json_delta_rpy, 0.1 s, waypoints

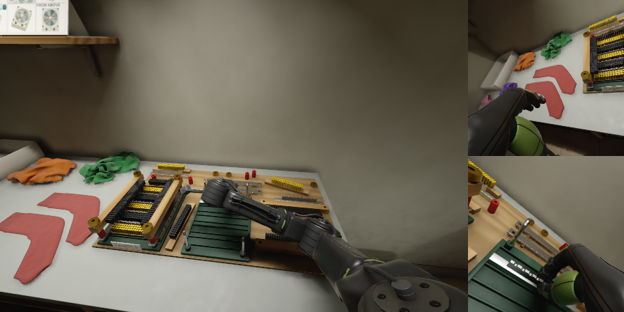R 552 -258 65, 13 -13 -98, 77 -61 18, 0, tips 15 41 124, 24 54 126, 7 55 125, -10 43 56, -22 42 51. L 472 290 263, 0 0 -100, -100 0 0, 96, tips 15 12 123, 21 -106 124, 4 -106 125, -13 -107 122, -28 -104 102. Base. Camera 100 -44 591, 73 -42 -54, -50 -87 0

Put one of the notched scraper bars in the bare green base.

{"right": {"position": {"x": 4.9, "y": -3.1, "z": -6.8}, "rotation": {"roll": 5.3, "pitch": 5.9, "yaw": 0.5}, "thumb": {"thumb_x": 3.6, "thumb_y": 18.1, "thumb_z": -7.1}, "index": {"index_x": -2.5, "index_y": -9.9, "index_z": -4.0}, "middle": {"middle_x": -1.6, "middle_y": -8.3, "middle_z": -4.2}, "ring": {"ring_x": -0.1, "ring_y": 0.2, "ring_z": -0.3}, "little": {"little_x": 0.7, "little_y": -0.8, "little_z": 0.6}}, "left": {"position": {"x": 0.6, "y": 0.0, "z": -0.3}}, "base": {"forward": -0.1, "left": -0.7, "turn_left": 0.1}}
